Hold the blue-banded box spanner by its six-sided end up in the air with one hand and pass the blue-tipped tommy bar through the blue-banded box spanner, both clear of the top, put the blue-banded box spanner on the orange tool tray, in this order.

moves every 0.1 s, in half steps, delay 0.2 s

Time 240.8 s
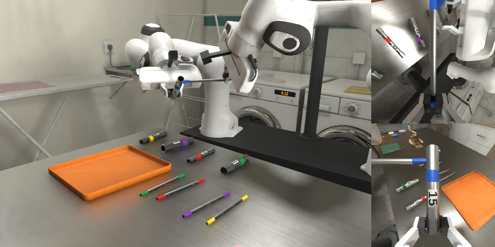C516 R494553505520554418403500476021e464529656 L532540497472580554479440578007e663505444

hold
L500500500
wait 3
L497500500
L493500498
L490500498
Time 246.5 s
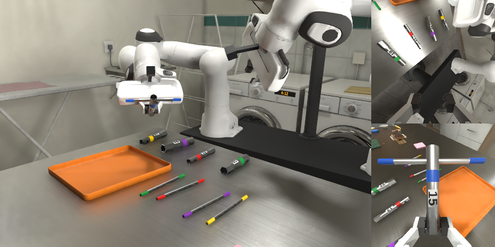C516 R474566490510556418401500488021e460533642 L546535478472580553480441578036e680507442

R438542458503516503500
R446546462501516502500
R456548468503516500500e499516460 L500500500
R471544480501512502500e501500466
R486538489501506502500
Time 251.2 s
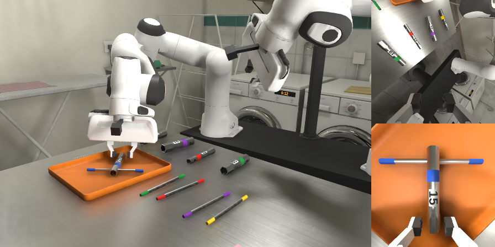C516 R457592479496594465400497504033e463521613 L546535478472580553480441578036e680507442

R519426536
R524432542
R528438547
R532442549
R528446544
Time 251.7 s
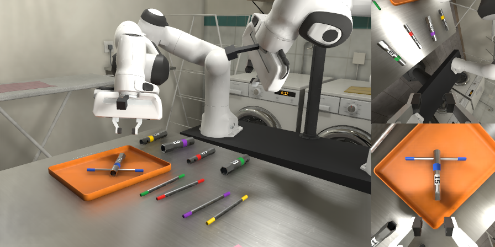C516 R461575488495593465400496504033e465510625 L546535478472580553480441578036e680507442

R522454536
R515468524
R509482514
R504492505
hold
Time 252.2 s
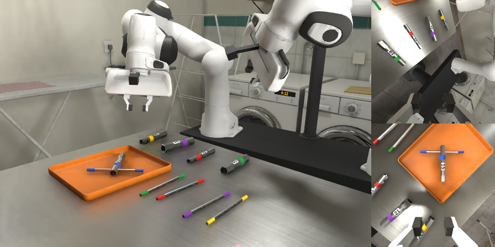C516 R467563498495593465400497504033e468504635 L546535478472580553480441578036e680507442

R500500500
hold
hold
hold
hold
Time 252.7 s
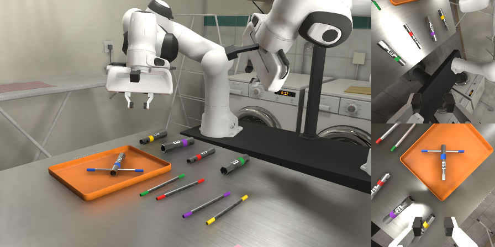C516 R468562498496594465400497504033e468504635 L546535478472580553480441578036e680506442

hold
hold
hold
hold
hold
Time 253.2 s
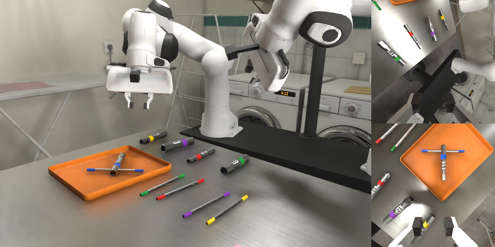C516 R468562498496594465400497504033e468504635 L546535478472580553480441578036e680506442

done
